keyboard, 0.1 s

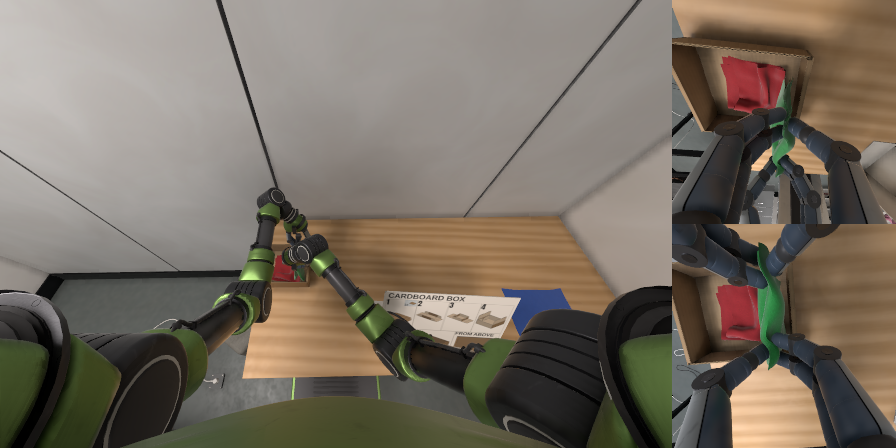R -139 814 364, 1 97 22, 100 -1 0, 0, tips 0 -22 144, 12 -4 144, -12 -5 144. L -152 813 449, 0 97 -23, 100 0 1, 0, tips 0 12 145, 12 -6 146, -12 -3 148. Base. Camera 971, 0 83 56, 100 0 0

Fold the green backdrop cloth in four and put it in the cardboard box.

R> d1 f6 L> d1 f6 l1 thumb 0 -2 -2 index 0 2 -1 middle 0 2 -1
